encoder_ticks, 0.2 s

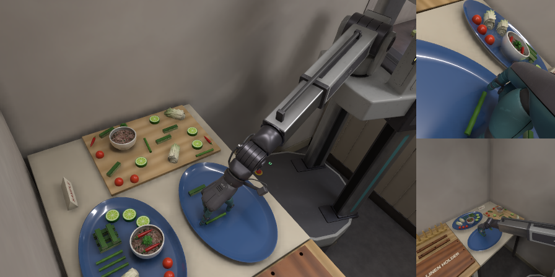R joints -33 75 183 -13 -42 22, 683 393 24, -3 -1 -100, 95 30 -4, 52, tips 15 -3 122, 15 97 121, 7 33 77, -8 29 70, -17 30 61. Torso joints 702. Base. Camera 922 887 879, -25 -67 -70, -96 26 9
1676,2900,183,1900,1573,2302,52,15,-3,122,15,97,121,7,33,77,-8,29,70,-17,30,61,702,0,0,2048

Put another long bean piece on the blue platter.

1682,2935,174,1862,1525,2374,54,15,-3,122,15,97,120,7,36,85,-9,31,75,-18,31,66,702,0,0,2048
